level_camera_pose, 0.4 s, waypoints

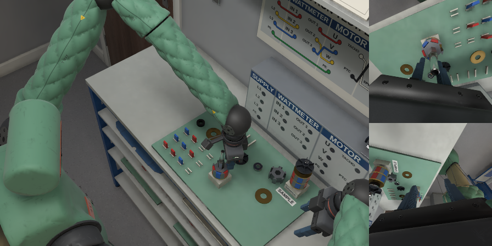R 310 1035 493, -42 89 17, -38 0 -93, 68. L 139 1129 743, -1 100 0, -11 0 99, 28. Camera 1246, 0 78 62, 100 0 0
R578759373458589517462500407068 L535782436499600500489500599028

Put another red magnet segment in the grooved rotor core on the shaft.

R577759373458589517462500407068 L537768443499600500545500589028
